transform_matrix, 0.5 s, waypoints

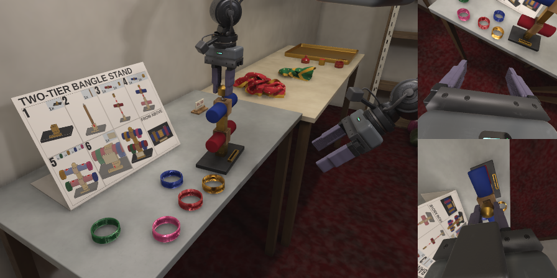R 510 6 232, 0 0 -100, -50 87 0, 29. L 431 321 162, 56 -45 -69, -64 -77 -1, 88. Base. Camera 960 745 532, -42 -77 -47, -88 48 1
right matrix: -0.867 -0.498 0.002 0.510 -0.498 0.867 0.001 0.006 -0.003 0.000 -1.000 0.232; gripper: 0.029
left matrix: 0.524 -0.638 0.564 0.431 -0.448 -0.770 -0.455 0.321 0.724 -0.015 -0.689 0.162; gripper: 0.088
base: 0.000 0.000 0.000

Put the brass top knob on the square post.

right matrix: -0.867 -0.498 0.002 0.510 -0.498 0.867 0.002 0.006 -0.003 0.000 -1.000 0.222; gripper: 0.000
left matrix: 0.524 -0.638 0.564 0.431 -0.448 -0.770 -0.455 0.321 0.724 -0.015 -0.689 0.163
